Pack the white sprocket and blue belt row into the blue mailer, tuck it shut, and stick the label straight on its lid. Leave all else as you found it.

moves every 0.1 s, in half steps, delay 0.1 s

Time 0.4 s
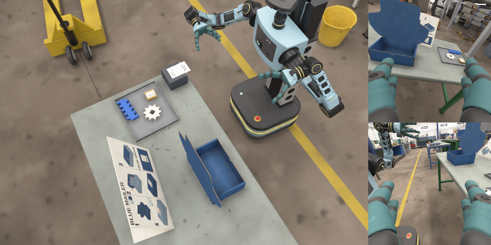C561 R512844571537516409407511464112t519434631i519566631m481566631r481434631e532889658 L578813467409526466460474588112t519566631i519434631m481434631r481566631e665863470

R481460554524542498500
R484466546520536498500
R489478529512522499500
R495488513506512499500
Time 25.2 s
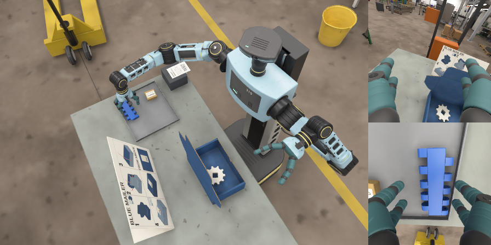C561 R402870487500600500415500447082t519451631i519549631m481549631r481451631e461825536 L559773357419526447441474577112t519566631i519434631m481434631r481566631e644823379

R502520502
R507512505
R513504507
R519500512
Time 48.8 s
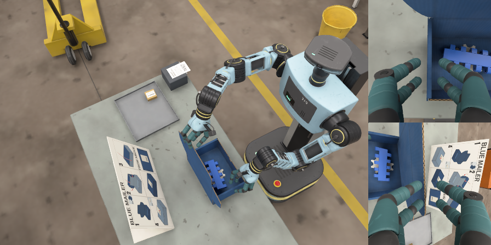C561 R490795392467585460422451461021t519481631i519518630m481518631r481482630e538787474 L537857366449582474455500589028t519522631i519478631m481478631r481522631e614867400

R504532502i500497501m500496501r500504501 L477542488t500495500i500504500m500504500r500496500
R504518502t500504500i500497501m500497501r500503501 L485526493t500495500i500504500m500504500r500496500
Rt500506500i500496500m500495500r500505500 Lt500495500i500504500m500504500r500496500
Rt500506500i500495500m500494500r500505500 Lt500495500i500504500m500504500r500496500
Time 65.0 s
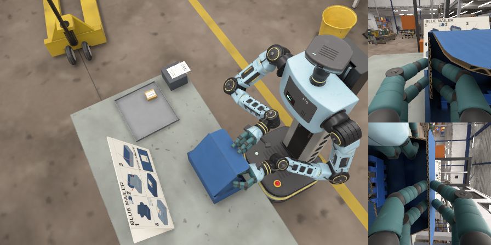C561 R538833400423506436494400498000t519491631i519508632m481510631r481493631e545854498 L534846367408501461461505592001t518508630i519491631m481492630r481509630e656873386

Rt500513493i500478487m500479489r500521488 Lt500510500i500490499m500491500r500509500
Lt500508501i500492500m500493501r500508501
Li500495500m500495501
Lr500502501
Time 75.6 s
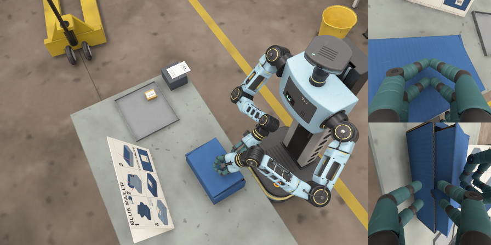C561 R543855403440569460439428467025t518480631i519520631m481524631r481480631e554858485 L518850387437577512476466591000t518506630i519493630m481494629r481507630e616837350

R522474516m500497500 L509528509
R511486509m500498500 L509524507
L507518505
L507512505
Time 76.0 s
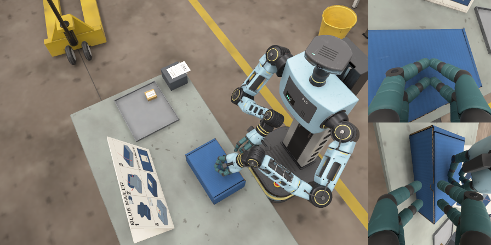C561 R545851405440569460439428467025t518480631i519520631m481521631r481480631e554857484 L519854388437577512476466591000t518506630i519493630m481494629r481507630e618839350

L504508504
L504502504
L502490504t500502500i500499500m500496501r500502500e496490496
R500500502 L502474502t500511501i500490501m500486502r500511501
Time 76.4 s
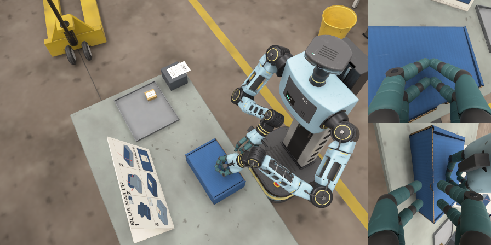C561 R545851405440569460439428467025t518480631i519520631m481520631r481480631e554857484 L520855389437577512476466591000t518507630i519493630m481494629r481508630e619839350

L500450502t500515501i500485501m500481502r500517501
L500436502t500513501
L500438504t500507500m500492500r500508500
L500450502t500502500m500498500
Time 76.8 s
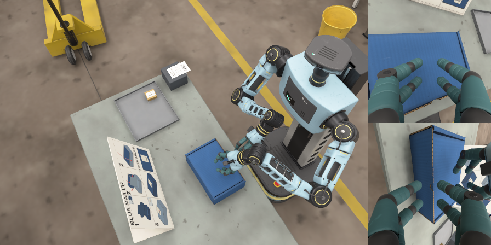C561 R545851405440569460439428467025t518480631i519520631m481520631r481480631e554857484 L520846388437577512476466591025t518521631i519480631m481477631r481522631e617836349

L500472502i500499500r500500499
L500486502m500501500r500499500
hold
Lm500501500r500499500
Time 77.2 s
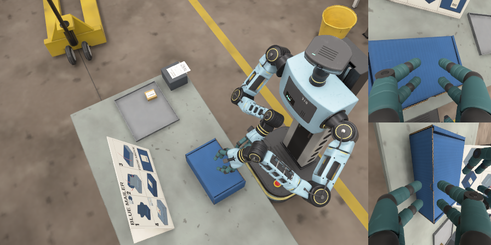C561 R545851405440569460439428467025t518480631i519520631m481520631r481480631e554857484 L520842389437577512476466591027t518522631i519478631m481477631r481523631e614834349

Lm500501500r500499500
Lt500499500m500501500
Lm500501500r500499500
Li500501500m500501500r500499500
R502498504 Lm500501500
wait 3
B500499499
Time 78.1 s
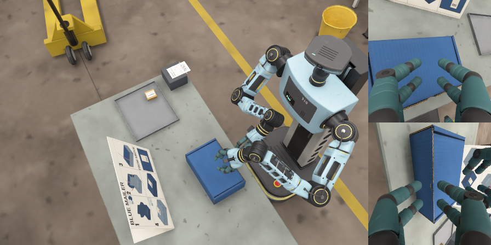C561 R546851405440569460439428467025t518480631i519520631m481520631r481480631e554857484 L520841389437577512476466591026t518521631i519479631m481479631r481522631e614834349

B498493491
B495482477
B491470462
B488460448
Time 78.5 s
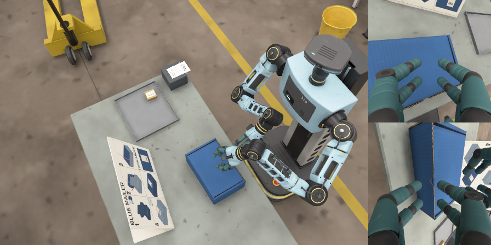C561 R542851413438569463437428470025t518480631i519520631m481520631r481480631e554857497 L516842398438577515480465592026t518521631i519479631m481479631r481521631e605834359

B485452438
B483448432
L504498500 B482447431
B483450434
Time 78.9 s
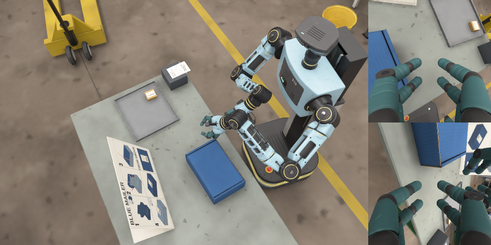C561 R532851449433569474433428481025t518480631i519520631m481520631r481480631e557857525 L504842439441577525495466594026t518521631i519479631m481479631r481521631e588834381

B486455441
B489463452
B492474466
B496487482
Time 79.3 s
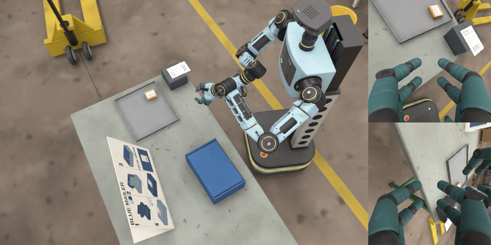C561 R529851489429569485431428493025t518480631i519520631m481520631r481480631e567857558 L499841484446577534512466593026t518521631i519479631m481479631r481521631e572834411

hold
hold
hold
hold
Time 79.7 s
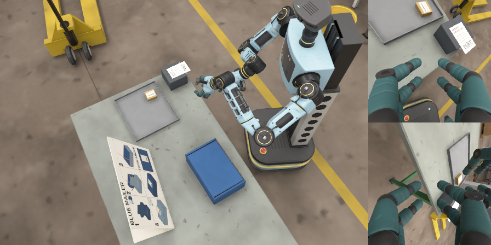C561 R529851495429569488431428495025t518480631i519520631m481520631r481480631e569857563 L499842490447577537515466593026t518521631i519479631m481479631r481521631e569834416

hold
hold
hold
R500500502
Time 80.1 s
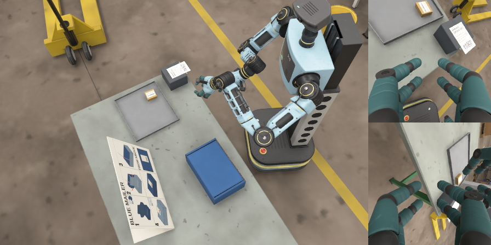C561 R529851495429569488431428495025t518480631i519520631m481520631r481480631e569857563 L499841490447577536515466593026t518521631i519479631m481479631r481521631e569834416

R491502515498496504500
R479508532495490511500
R456516561492484519500
R438522582490480525500
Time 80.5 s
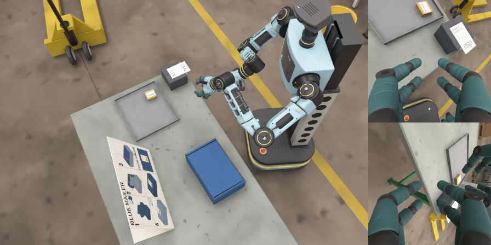C561 R527852497428567486433426494025t518480631i519520631m481520631r481480631e570858567 L499842490447577537515466593026t518521631i519479631m481479631r481521631e569834416

R429524599489478529500
R428522606491478529500
R428520608493478527500e559462655
R430518609494482525500e558448639
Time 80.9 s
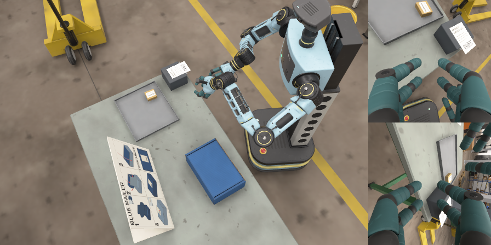C561 R515856512421554472446416492025t518480631i519520631m481520631r481480631e577859594 L499842490447577537515466593026t518521631i519479631m481479631r481521631e569834416

R431516611494484523500
R433514613496486522500
R435514613500486522500
R438514609502488522500
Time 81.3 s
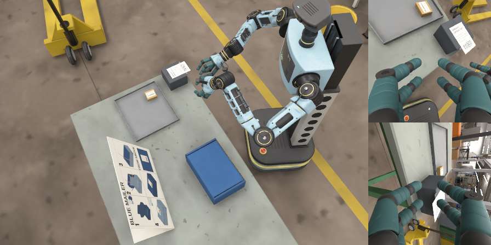C561 R500859534417540461461409489025t518480631i519520631m481520631r481480631e589846620 L499841490447577537515466593026t518521631i519479631m481479631r481521631e569834416

R450510587504490520500
R466508562501494514500
R481504532501496508500
hold
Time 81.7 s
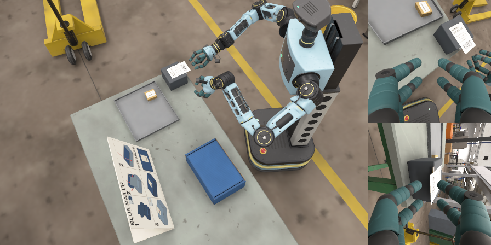C561 R491861548416532456471405486025t518480631i519520631m481520631r481480631e593840626 L499842491447577536515466593026t518521631i519479631m481479631r481521631e569834416

R500498502
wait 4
R502500498
hold
R502498498
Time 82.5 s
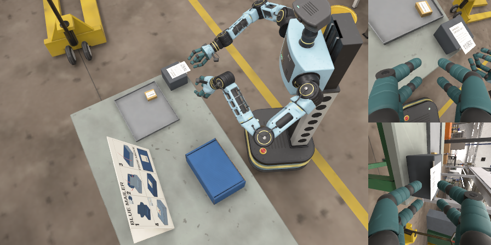C561 R490861549416531456472405486025t518480631i519520631m481520631r481480631e593840626 L499841491447577536515466593026t518521631i519479631m481479631r481521631e569834416

R502498498
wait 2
R493504493i500499500m500499500r500501500
R483508486t500504499i500494498m500494498r500506498
R474508480t501500500i500499500m500499500r500501500
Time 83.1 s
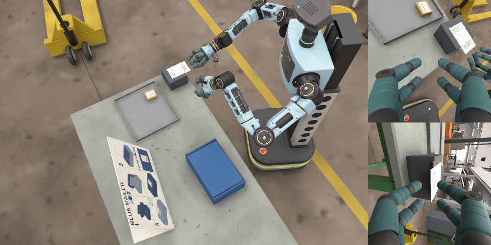C561 R489862548416531456472405486023t518480631i519519631m481519631r481481631e591842624 L499841491447577536515466593026t518521631i519479631m481479631r481521631e569834416

R472506481t500504499i500494498m500494498r500505498
R474502484t500503501i500497501m500497501r500502501
R481500488t500504501r500503501
R489498493t500504500i500498501m500498501r500502501
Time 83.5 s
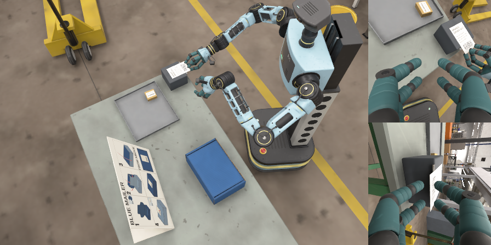C561 R484863545416531456472405486015t519484631i519515630m481515630r481485630e588844621 L499842490447577536515466593026t518521631i519479631m481479631r481521631e569834416

Rt500505500i500496501m500496501r500504501
Rt500505500i500495500m500495500r500504500
Rt500505500i500495500m500495500r500505500
Rt500505500i500494500m500494500r500505500
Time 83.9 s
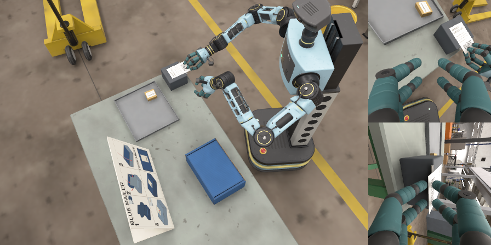C561 R483863545416531456472405486005t519490631i519510631m481510631r481489631e586844620 L499841490447577536515466593026t518521631i519479631m481479631r481521631e569834416

Rt500505500i500495500m500495500r500505500
Rt500504500i500495500m500495500r500505500
R502498500t500505497i500492496m500491496r500508496
R502490500t500512492i500480488m500480488r500519489
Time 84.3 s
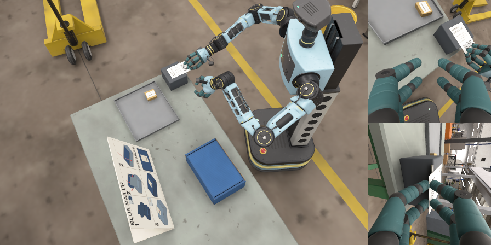C561 R483863545416531456472405486000t519493631i519507632m481507632r481492632e586844620 L499841490447577536515466593026t518521631i519479631m481479631r481521631e569834416

R504478500t500519488i500471480m500471480r500528481
R506464501i500471480m500471480r500528481
R510452503i500472481
R513436505r500526483
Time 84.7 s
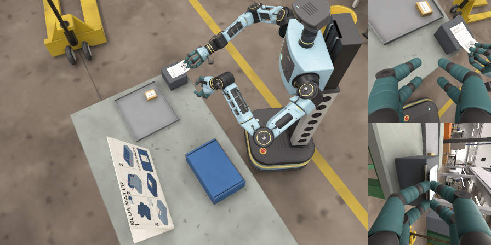C561 R484858545416531456472405486000t519495629i519505630m481505630r481495630e586841622 L499842490447577536515466593026t518521631i519479631m481479631r481521631e569834416

R510428503
R506436501
R504450502
R504470500500500502500
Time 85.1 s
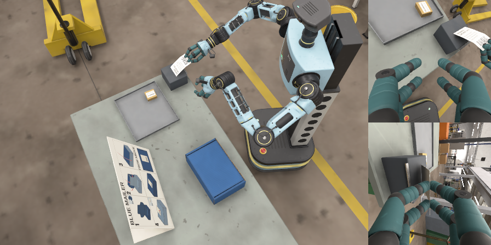C561 R485847545416531456472405486000t519495629i519505630m481505630r481495630e585837624 L499842490447577536515466593026t518521631i519479631m481479631r481521631e569834416

hold
hold
hold
B500500501
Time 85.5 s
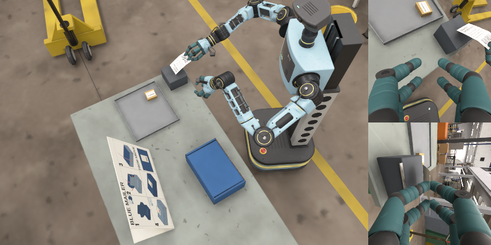C561 R485845546416531456473405486000t519495629i519505630m481505630r481495630e585836624 L499841490447577536515466593026t518521631i519479631m481479631r481521631e569834416

B501501508
B502503521
B504505537
B505507550
